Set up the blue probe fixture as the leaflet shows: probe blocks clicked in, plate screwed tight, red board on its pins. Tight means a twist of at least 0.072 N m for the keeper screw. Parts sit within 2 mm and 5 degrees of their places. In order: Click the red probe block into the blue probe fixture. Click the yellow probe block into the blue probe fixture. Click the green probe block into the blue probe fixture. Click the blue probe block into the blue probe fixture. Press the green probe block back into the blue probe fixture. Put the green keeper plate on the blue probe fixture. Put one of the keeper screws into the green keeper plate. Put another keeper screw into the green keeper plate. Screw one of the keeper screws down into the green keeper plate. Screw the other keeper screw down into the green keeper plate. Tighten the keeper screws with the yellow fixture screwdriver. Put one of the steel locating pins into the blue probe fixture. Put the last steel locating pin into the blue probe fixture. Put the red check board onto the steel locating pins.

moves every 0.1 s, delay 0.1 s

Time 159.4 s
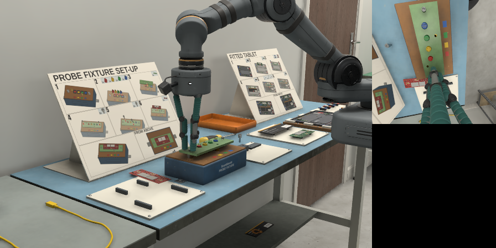C513 R506585555500600500600500504014e559495575

R500500500500444500500
R500500500499444500500
R500500500499445500500
R500500500500445500500
R500500500500445500500
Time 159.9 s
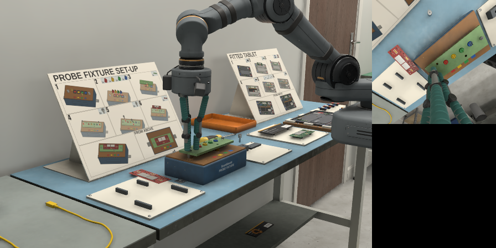C513 R506584555500600500548500588014e559496577

R500500500500448499500
R500502501500467499500
R500503500
hold
R500501500
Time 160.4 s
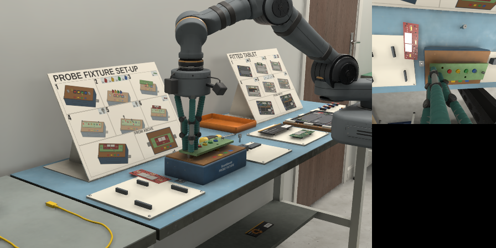C513 R506585555500600500489500599014e558497578

hold
hold
R500500500500500500486
hold
hold
hold
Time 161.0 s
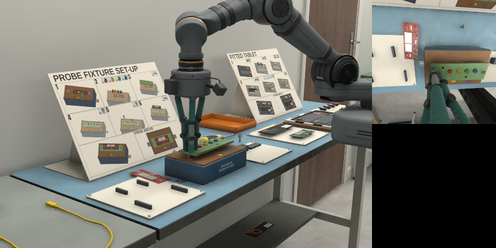C513 R506585555500600500489500599010e558497577

hold
R501499501500500500500
R501499501500504500500
R501500501500523500500
R500500501500544500500
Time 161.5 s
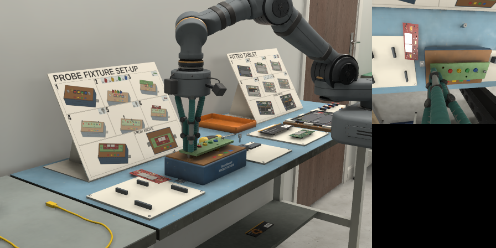C513 R506585555500600500496500600007e558497578

R500500501501554500500
R500500501501557500500
R500500502501557500500
R500499502500556500500
R500499501501555500500
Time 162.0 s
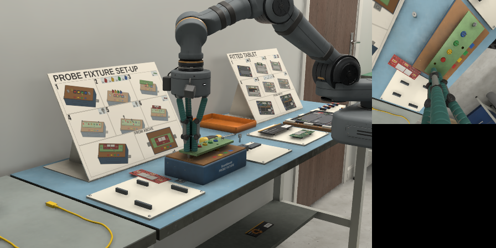C513 R506585555500600500582500557007e558496576

R500499501501556500500
R500499501501556500500
R500499502501556500500
R500499501501556500500
R500499501501556500500
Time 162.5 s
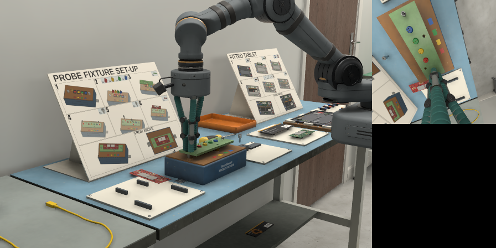C513 R506586555500600500591500458007e559495575

R500499501501556500500
R500499501501552500500
R500499501501532500500
R500499501500511500500
R500499501500502500500
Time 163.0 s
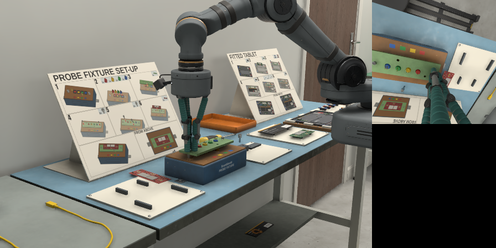C513 R506586555500600500532500405007e559495573

hold
hold
R500499501500499500510
R500499501500499500506
hold
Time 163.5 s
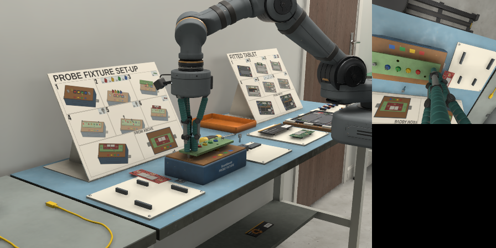C513 R506585555500600500531500405010e559495573

hold
R501500499
R501499500
R500497500500496500500
R500498500500477500500
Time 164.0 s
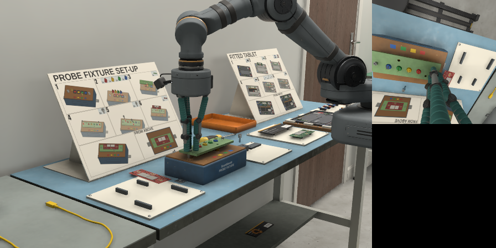C513 R506585555500600500532500405014e559495573

R500499500500456500500
R500500500500446500500
R500500500500445500500
R500500500500445500500
R500500500499444500500
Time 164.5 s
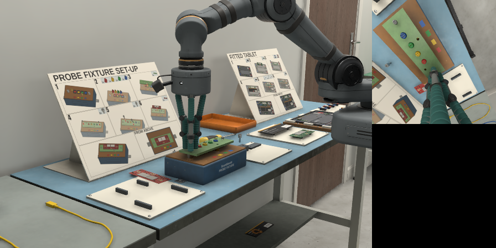C513 R506584555500600501592500461014e559495574

R500500500499444500500
R500500500499444500500
R500500500500445500500
R500500500500445500500
R500500500500444500500
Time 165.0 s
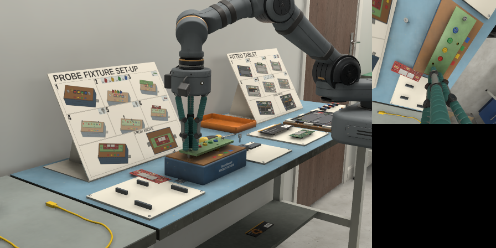C513 R506584555500600500580500560013e559496576

R500501500499448499500
R500502500499468499500
R500503500500489500500
R500502500
R500500500500500500500
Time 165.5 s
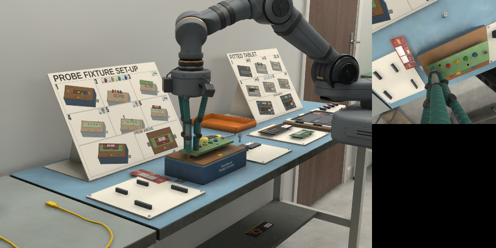C513 R506585555500600500532500595014e558497577

R500500500
hold
R500500500500500500487
hold
hold
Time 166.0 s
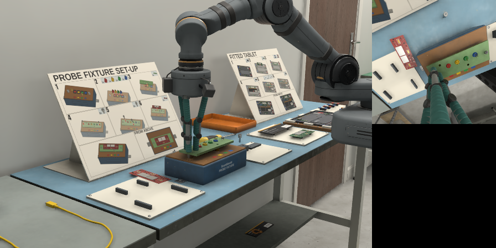C513 R506585555500600500531500595010e558497577

hold
hold
hold
R501500501500504500500
R501500501500521500500
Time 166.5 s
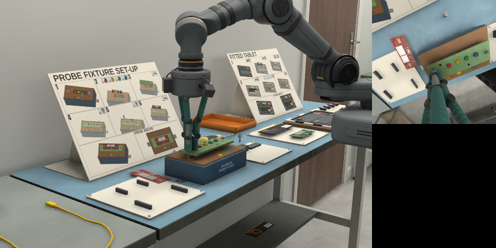C513 R506585555500600500532500595008e558497577

R501500501501540500500
R501500501501550500500
R501500502500552500500
R501500502500551500500
R501500501500551499500
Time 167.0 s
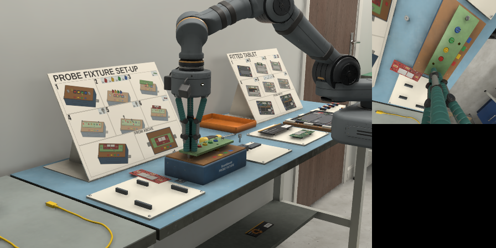C513 R506585555499600500589501545007e559496576

R501500501501552499500
R501500501501552499500
R501500501501551500500
R500500501501551500500
R500500501501551500500e502499493
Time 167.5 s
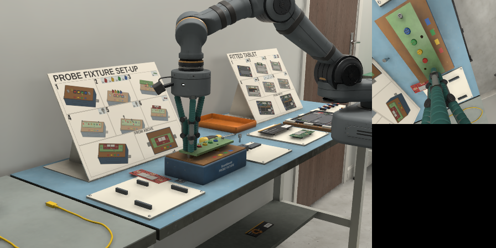C513 R506585555500600500589500454008e559495575

R500500501500548500500
R500500501500531500500
hold
hold
hold
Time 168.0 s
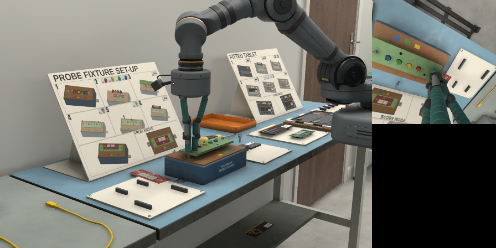C513 R506585555500600500551500414008e559495573

R500500501501500500510
R500500501501500500506
hold
R500500500
R500499499
R500497499
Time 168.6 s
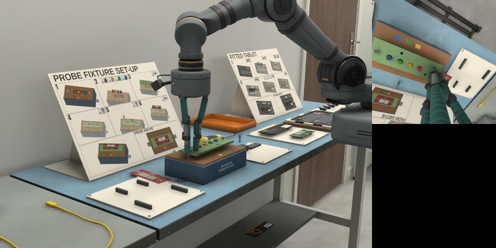C513 R506585555500600500550500414014e559495573

R500494500
R500492500
R500493500
hold
hold
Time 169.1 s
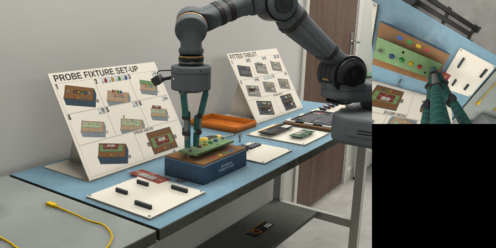C513 R506582555500600500551500414014e560494573

hold
R504496505500479500500
R507492509499458500500
R509493512499448500500
R509498512500445500500
R509500511500444500500
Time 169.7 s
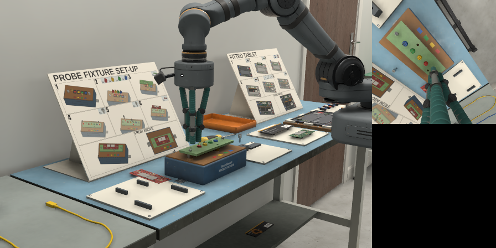C513 R508580558500600500586500449014e562491576

R509500511500445499500
R509499512500445499500
R510499512499445499500
R510499512499444500500
R509500512500444500500
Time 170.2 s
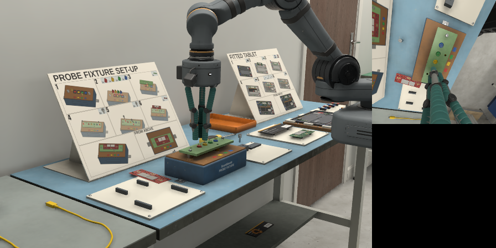C513 R513580564500600500588500548014e565487583

R509500511500445500500
R509500511500445499500
R509500512500444499500
R509500512500444499500
R510500512499445499500
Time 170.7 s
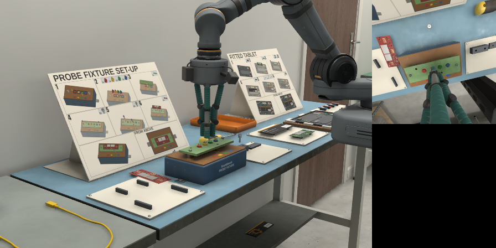C513 R518580571500600500502500600014e569484590

R509500512499445499500
R509501512500445500500
R509501512500445500500
R509501512500444500500
R509501512500444499500
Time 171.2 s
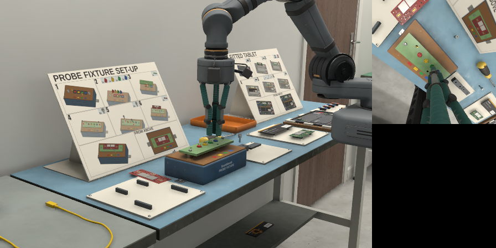C513 R523580577499600500415499553014e573482596

R509500511500445499500
R510501511500445499500
R509503511500447500500
R508504510500453500500
R504502506500472500500
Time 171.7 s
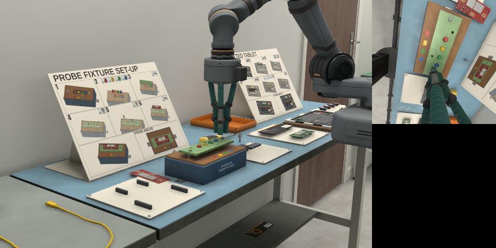C513 R528581584500600500411500455014e577480602

R502501502500490499500
hold
hold
R500504499500501501500
R500508499
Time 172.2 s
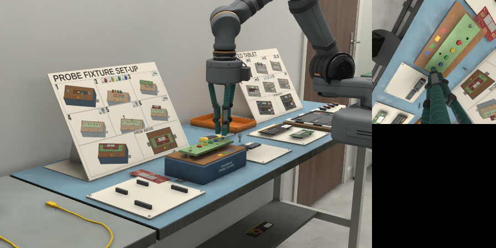C513 R529582585500600500425500434014e577480603

R500509499
R500508500499500500500
R500505500
hold
hold
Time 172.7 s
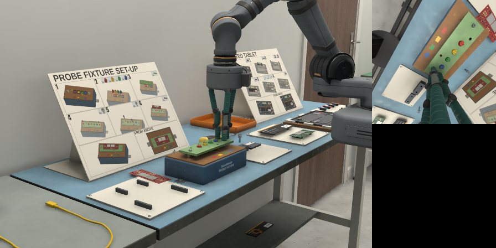C513 R529586585500600499425499434014e576481603

R500500500500500500486
hold
hold
hold
hold
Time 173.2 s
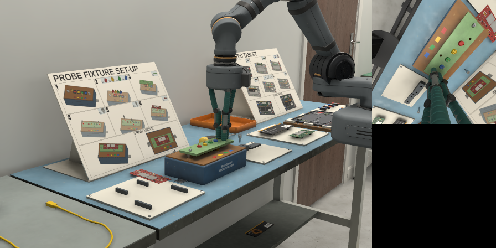C513 R529586585499600499425499434009e576481603

hold
hold
hold
R500500500500512500500
R500500500500535500500
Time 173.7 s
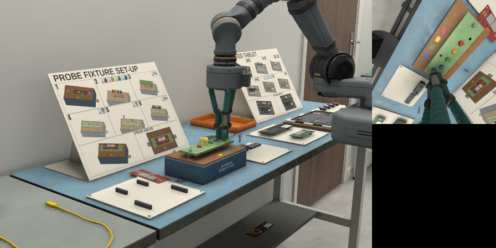C513 R529586585499600499424499435008e576481603

R500500500500551500500
R500500500500555499500
R500500500500556499500
R500500500500556500500
R500500500500556500500
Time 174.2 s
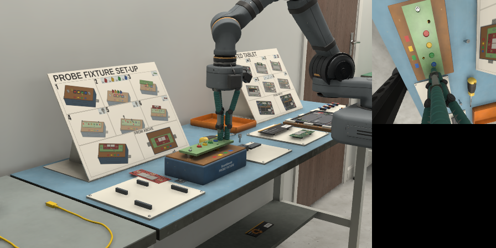C513 R529586585499600500403500524008e576480602

R500500500500556500500
R500500500500556500500
R500500500499556500500
R500500500499556500500
R500500500500556500500
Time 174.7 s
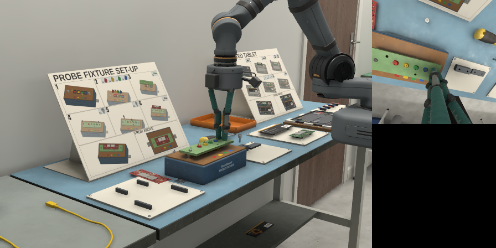C513 R529586585499600500473500596008e576479600

R500500500500556499500
R500499500500556500500
R500499500500556500500
R500499500500556500500
R500499500500556500500
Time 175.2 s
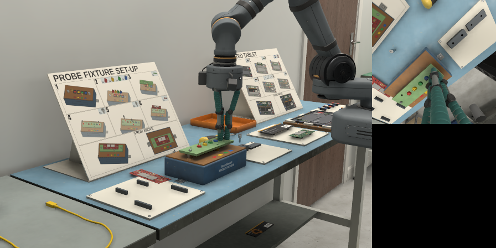C513 R529586585500600500570500572008e576478598

R500499500500555500500
R500499500500556500500e501498491
R500499500500556500500
R500499500500556500500
R500499500500556500500
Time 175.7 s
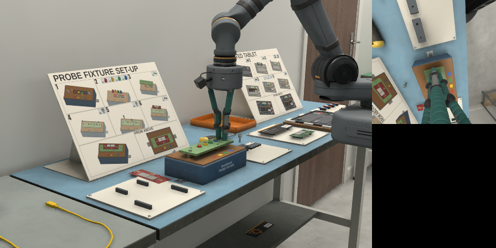C513 R529586585499600500597500475008e576478595

R500499500500556500500
R500499500500556499500
R500499500500543500500
R500499500500521500500
hold
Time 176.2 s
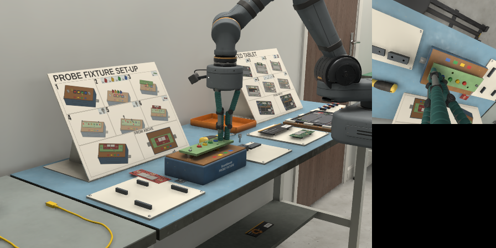C513 R529586585499600500541500409008e577477591

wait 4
R500498499
hold
hold
R500498499500500500510
R500498499500500500506
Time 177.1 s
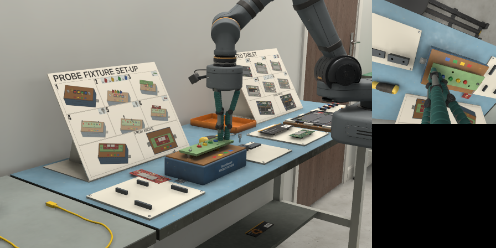C513 R529586585499600500539500408008e577478591

hold
hold
R500500500
R500498500
R500497500500488500500
R500498501500466500500
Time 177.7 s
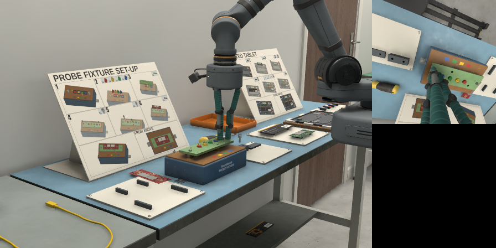C513 R529585584500600500539500408014e577477591

R500500501500450500500
R500500500500444500500
R500500500500444500500
R501500500499444500500
R501500500499444500500
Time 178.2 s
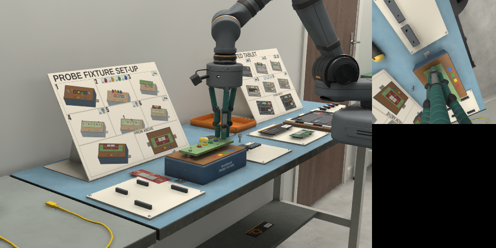C513 R529584584499600500595501470014e577477594

R500500500500444500500
R500500500500444500500
R500500500500444500500
R500500500499445500500
R500500500499445500500
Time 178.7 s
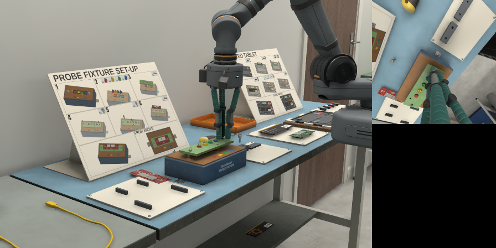C513 R529584585499600500574500568014e577478597

R500500500500444500500
R500500500500444500500
R500500500500444500500
R500500500500444500500
R500500500500444500500
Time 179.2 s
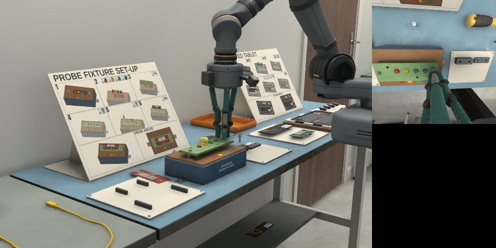C513 R529584584499600500479500598014e577478599

R500500501500444500500
R500500501500444500500
R500500500500444500500
R500500500500444500500
R500500500500445500500
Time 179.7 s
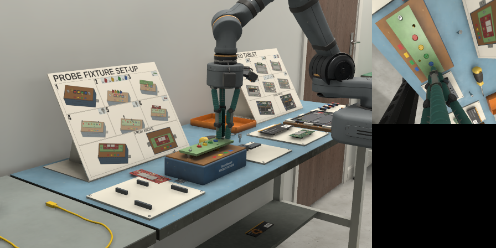C513 R529584585499600500405499530014e577479601

R500500500500445500500
R500500500500444500500
R500500500500444500500
R500500500500444500500
R500501500500456500500
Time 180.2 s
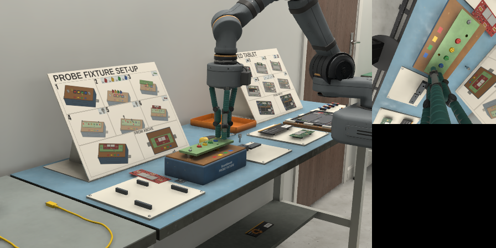C513 R529584585499600500426499433014e577480603

R500503500500479500500
R500503499500495500500
hold
R500500500
hold
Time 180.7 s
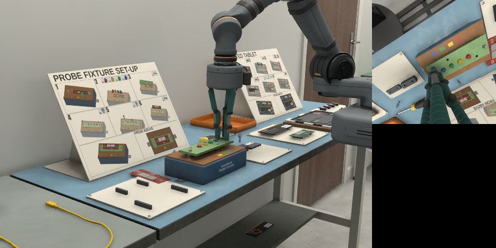C513 R529585584499600500458500409014e576481603

hold
hold
hold
R500501500
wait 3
R500500500500500500486
hold
hold
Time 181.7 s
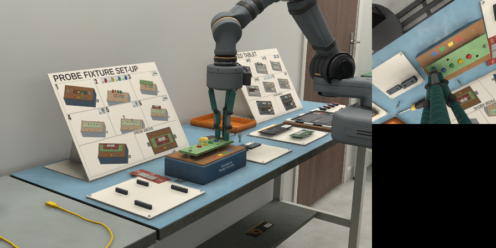C513 R529585584499600500458500409014e576481603

hold
hold
hold
hold
hold
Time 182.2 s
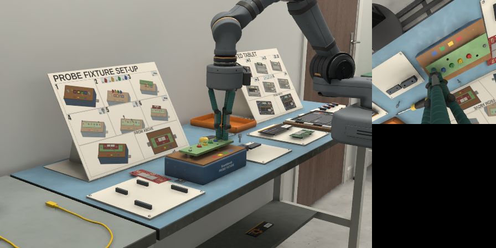C513 R529585585499600500458500409008e576481603

R501500500500512500500
R501500500500534500500
R501500499500550500500
R501500499500556499500
R500500499499557499500
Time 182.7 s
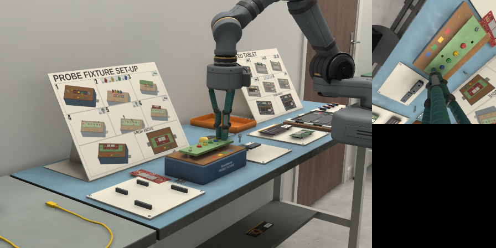C513 R529586585499600500424499435008e576481603

R501500500499556500500
R501500500500556500500
R501500499500556499500
R500500499500556499500
R500500499500556500500
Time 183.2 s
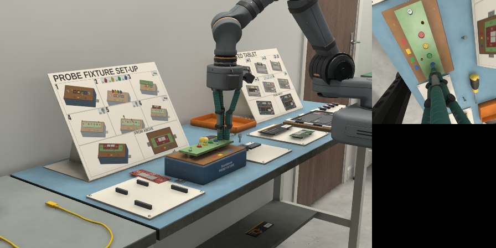C513 R529586585499600500406499534008e576480602

R500500500499555500500
R500499500499555500500
R500499500500556500500
R500499499500556499500
R500499499499556500500
